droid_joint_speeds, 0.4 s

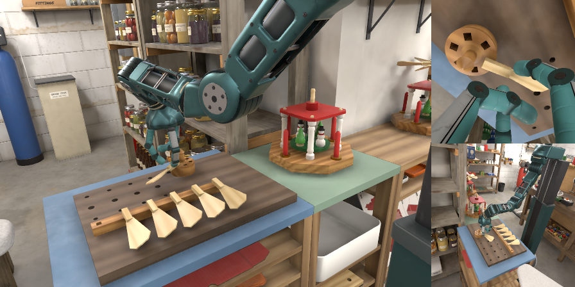R joints -30 35 66 -40 -96 -103, 538 186 883, -3 -1 -100, -59 81 1, 35, tips 0 29 106, 21 12 153, -21 12 152. Torso joints 722. Base. Camera -216 317 1213, 88 -30 -36, -35 -94 -6

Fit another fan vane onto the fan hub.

[-0.23, -0.26, 0.53, -0.04, 0.01, -0.38, 0.77, 0.000, 0.000, 0.000, 0.000, 0.000, 0.000, 0.000, 0.000, 0.000, 0.000, 0.000, 0.000, 0.000]
